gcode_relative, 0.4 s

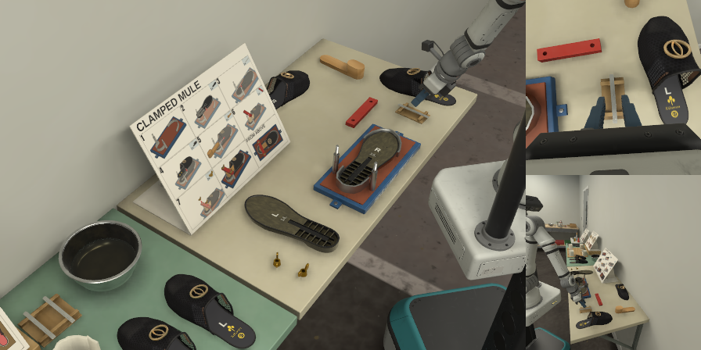R 427 148 59, 35 30 -89, 65 -76 0, 26. Base. Camera -956 851 1156, 72 -13 -68, -18 -98 0

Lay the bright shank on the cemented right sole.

G91 G1 X2.3 Y1.5 Z-5.3
